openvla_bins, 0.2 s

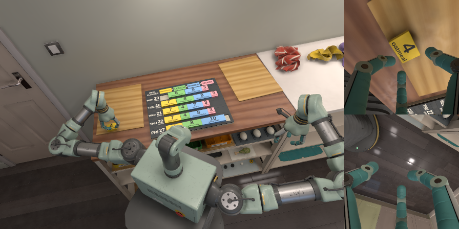R 524 109 958, 10 61 79, 99 -14 -2, 48, tips 0 -54 147, 18 11 147, -19 10 147. L -348 64 1245, 11 61 79, -23 -76 61, 48, tips 0 55 146, 18 -11 146, -18 -10 146. Base. Camera 1041, -10 -61 -79

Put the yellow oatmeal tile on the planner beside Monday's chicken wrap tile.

128 128 128 128 128 128 87 128 128 128 128 128 128 128 128 128 121 132 128 128 128 128 86 128 128 128 128 128 128 128 128 128 128 128 128
